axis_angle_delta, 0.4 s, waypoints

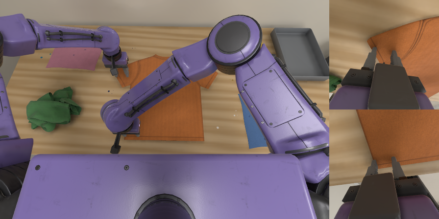R 258 136 23, 0 0 -100, -1 -100 0, 42. L 548 206 23, 0 0 -100, -1 -100 0, 42. Base. Head 0 68. Camera 108 0 653, 37 0 -93, 0 -100 0

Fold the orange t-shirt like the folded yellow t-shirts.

right position: 0.0 0.1 -1.0; rotation: 0.57 -0.82 0.00 0.1
left position: 0.0 0.0 -1.0; rotation: 0.18 -0.71 -0.69 0.1
base: 0.0 0.0 0.0
